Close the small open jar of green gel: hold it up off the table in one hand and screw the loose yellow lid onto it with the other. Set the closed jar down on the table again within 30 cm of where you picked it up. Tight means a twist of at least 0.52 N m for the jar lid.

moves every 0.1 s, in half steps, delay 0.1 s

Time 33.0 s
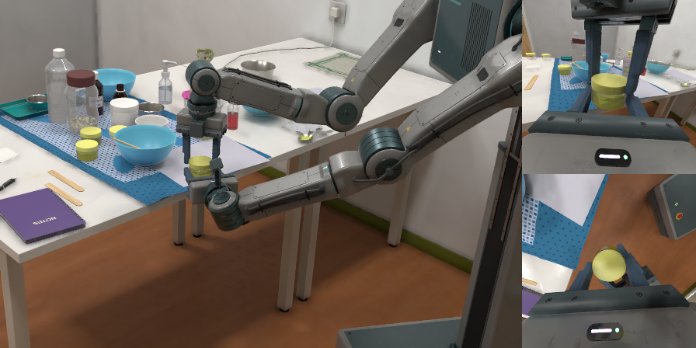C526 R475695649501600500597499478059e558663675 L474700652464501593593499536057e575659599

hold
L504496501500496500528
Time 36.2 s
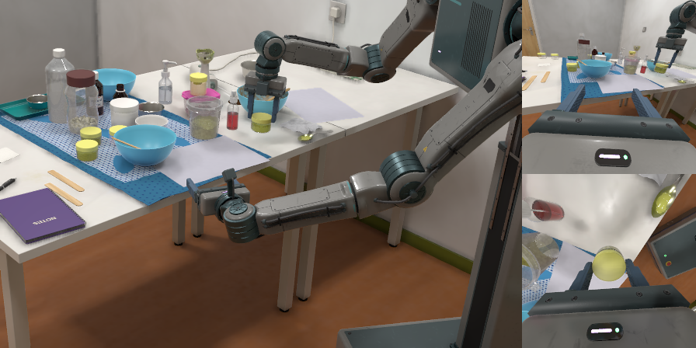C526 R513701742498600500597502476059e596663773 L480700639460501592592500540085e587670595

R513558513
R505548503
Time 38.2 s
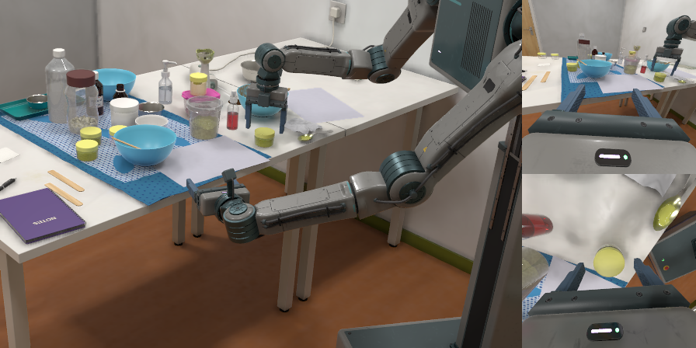C526 R515709746500600500597500476090e600663774 L480700639460501592592499540085e587670595

R489410463
R482422449
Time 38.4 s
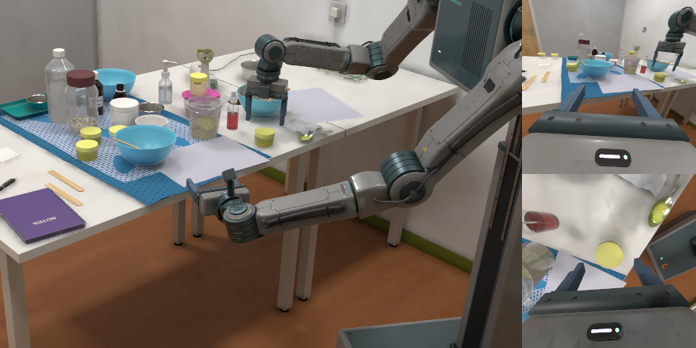C526 R514702744500600500597500476090e598661776 L480700639460501592592500540085e587670595

R480442445
R484464455
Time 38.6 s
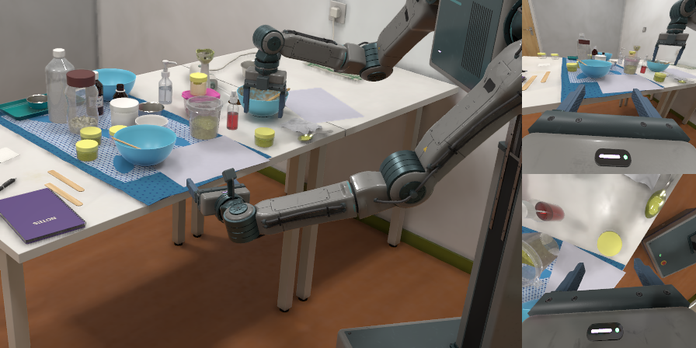C526 R512695739500600500597500476090e594662774 L480700639460501592592499540085e587670595

R490476469
hold
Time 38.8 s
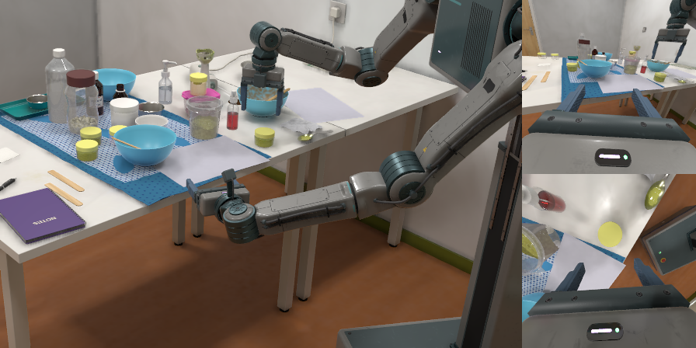C526 R510692735500600500597500476090e590664769 L479700638460501592592499540085e587670595

hold
hold
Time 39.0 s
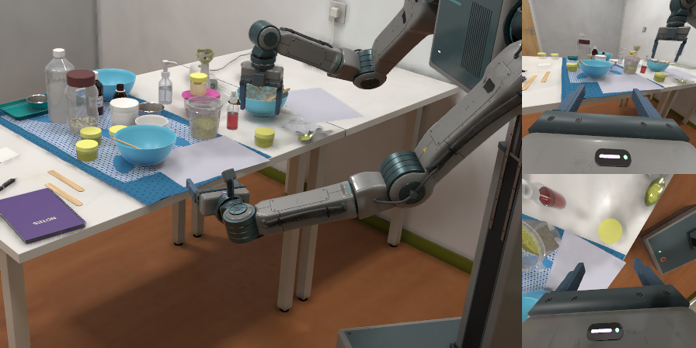C526 R510691734500600500597500476090e589665767 L479700639460501592592499540085e587670595

hold
hold
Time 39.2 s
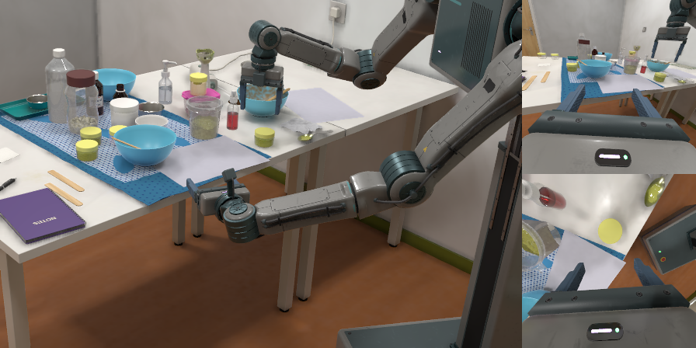C526 R510691734500600500597500476090e589665767 L480700639460501592592499540085e587670595

R501496498
hold
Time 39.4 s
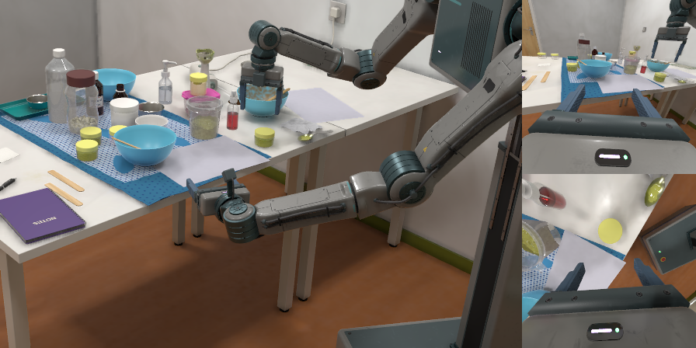C526 R510691734500600500597500476090e589665767 L480700639460501592592499540085e587670595

hold
hold
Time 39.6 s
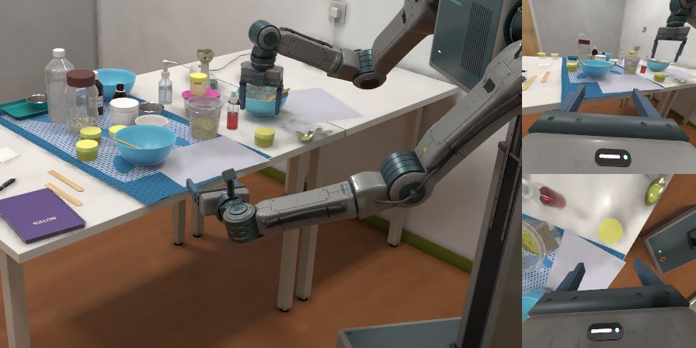C526 R510691734500600500597500476090e589665767 L480700639460501592592499540085e587670595

hold
hold
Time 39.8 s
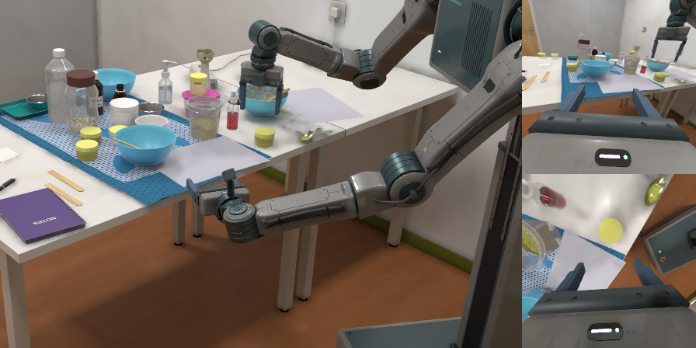C526 R510691734500600500597500476090e589665767 L480700639460501592592499540085e587670595

hold
hold
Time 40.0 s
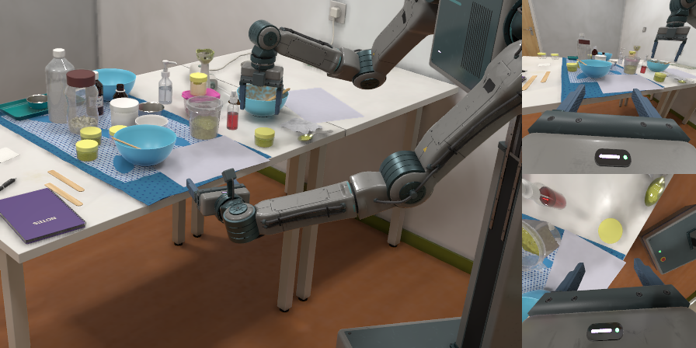C526 R510691734500600500597500476090e589665767 L480700639460501592592499540085e587670595

hold
hold
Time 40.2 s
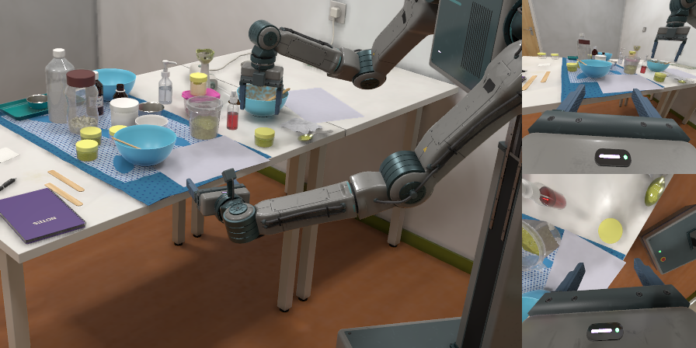C526 R510691734500600500597500476090e589665767 L480700639460501592592499540085e587670595

hold
hold
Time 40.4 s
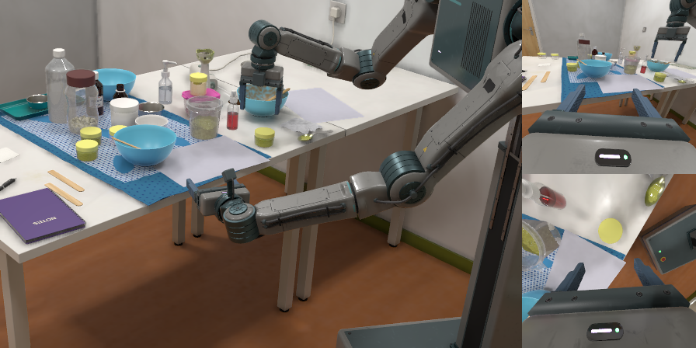C526 R510691734500600500597500476090e589665767 L480700639460501592592499540085e587670595

hold
hold
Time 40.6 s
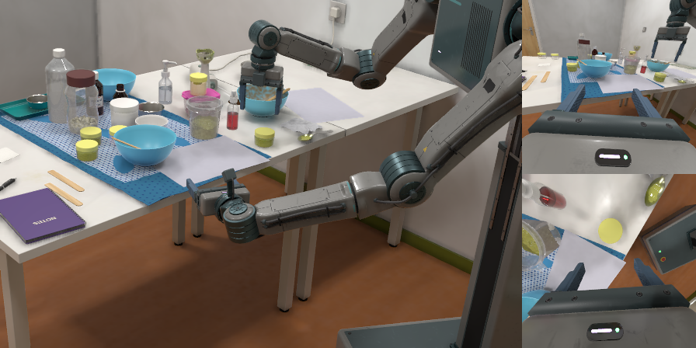C526 R510691734500600500597500476090e589665767 L480700639460501592592499540085e587670595

done
